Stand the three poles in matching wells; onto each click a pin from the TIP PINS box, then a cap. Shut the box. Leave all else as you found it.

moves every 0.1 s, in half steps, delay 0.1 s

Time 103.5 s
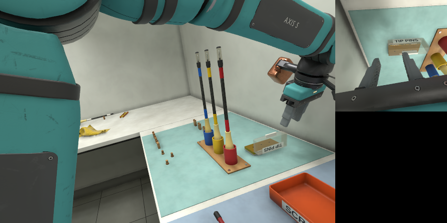C517 R585567373485594531410500457046

hold
hold
R498502500
R496520497
R492538499
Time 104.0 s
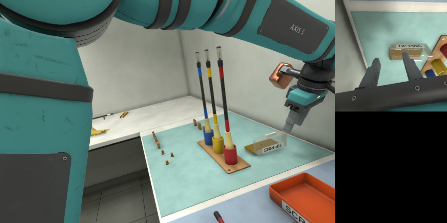C517 R586571373484594530412500453046

R489544504
R487538516
R486516532
R485498546
R483486558
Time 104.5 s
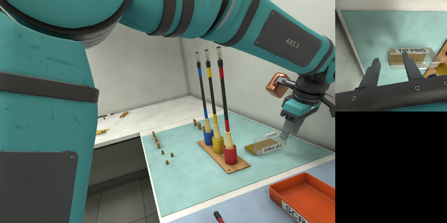C517 R584578376484594530412500453046

R484484566
R483496570
R483510570
R485526560
R487532548
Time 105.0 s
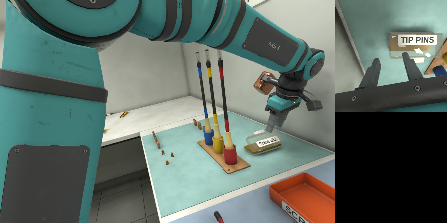C517 R581578391484594529412500453046

R493530529
R495524513
R497520504
R498524500
R498524500
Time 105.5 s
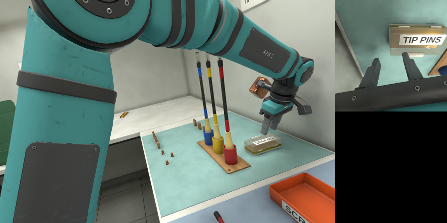C517 R580582396484594530412499453046

hold
hold
R498494498
R495466493502500498540
R482430478502500498540
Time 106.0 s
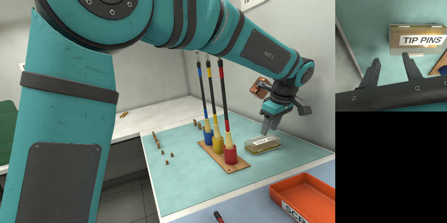C517 R580582396483594529412498453046

R465400457502500498540
R454394441500500498519
R451402436
R457422445
R465440457
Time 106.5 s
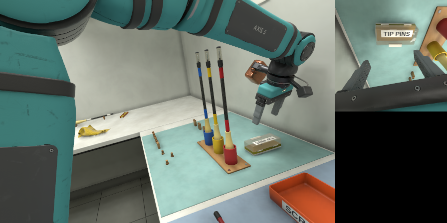C517 R571562385484594530412500453090

R480464474
R490482486
hold
hold
hold
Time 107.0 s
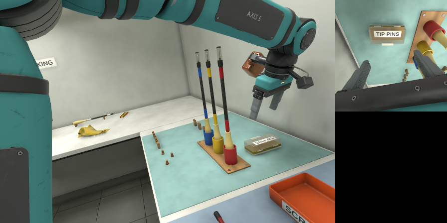C517 R569558382484594530412500453090

hold
hold
hold
hold
hold
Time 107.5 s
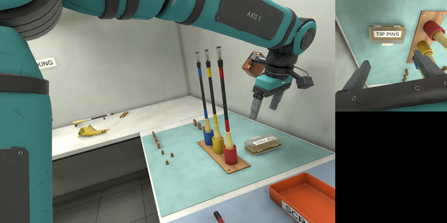C517 R569558382484594530412500453090

hold
hold
hold
hold
hold
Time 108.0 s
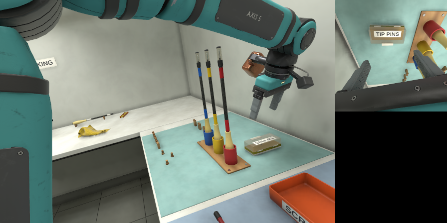C517 R569558382484594530412500453090

done
